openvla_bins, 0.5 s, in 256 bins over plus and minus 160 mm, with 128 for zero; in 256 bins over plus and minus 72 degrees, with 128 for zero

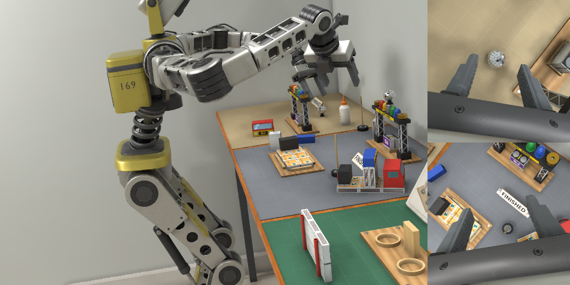R 324 -157 1399, 44 60 67, 82 6 -58, 71. L 377 -176 2007, 39 90 -18, -84 27 -48, 54. Base. Camera 542, -14 -95 -29

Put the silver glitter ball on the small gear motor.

128 128 128 128 128 128 164 138 159 127 128 128 128 124 128 128 128
